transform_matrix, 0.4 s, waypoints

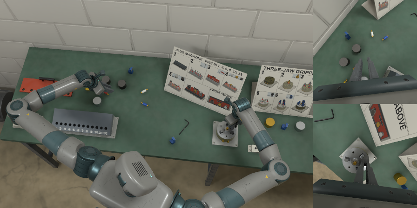R 647 -235 90, -1 -1 -100, 86 -51 0, 9. L 532 474 122, 36 -21 -91, -50 -86 0, 19. Base. Camera -92 -252 1846, 35 23 -91, 46 -89 -5
right matrix: 0.507 0.862 -0.007 0.647 0.862 -0.507 -0.010 -0.235 -0.012 -0.001 -1.000 0.090; gripper: 0.009
left matrix: 0.784 -0.504 0.363 0.532 -0.456 -0.864 -0.213 0.474 0.421 0.001 -0.907 0.122; gripper: 0.019
base: 0.000 0.000 0.000

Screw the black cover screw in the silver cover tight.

right matrix: 0.999 0.046 -0.001 0.648 0.046 -0.999 -0.008 -0.234 -0.001 0.008 -1.000 0.090; gripper: 0.000
left matrix: 0.784 -0.504 0.363 0.533 -0.457 -0.864 -0.212 0.474 0.420 0.000 -0.907 0.121
